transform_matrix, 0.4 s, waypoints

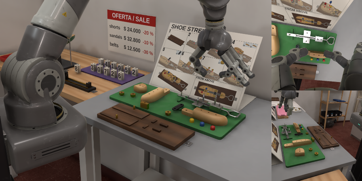R 684 -24 157, 16 3 -99, 37 -93 3, 44, tips 0 -38 164, 30 121 161, 0 30 159, -30 121 161. Camera -159 -745 547, 53 75 -39, 82 -57 1
matrix: 0.917 0.366 0.158 0.684 0.366 -0.930 0.030 -0.024 0.158 0.030 -0.987 0.157; gripper: 0.044; thumb: 0.000 -0.038 0.164; index: 0.030 0.121 0.161; middle: 0.000 0.030 0.159; ring: -0.030 0.121 0.161

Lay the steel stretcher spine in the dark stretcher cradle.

matrix: 0.963 0.269 0.003 0.707 0.269 -0.963 0.004 -0.034 0.004 -0.003 -1.000 0.102; gripper: 0.032; thumb: 0.000 -0.033 0.160; index: 0.030 0.123 0.159; middle: 0.000 0.026 0.158; ring: -0.030 0.123 0.159
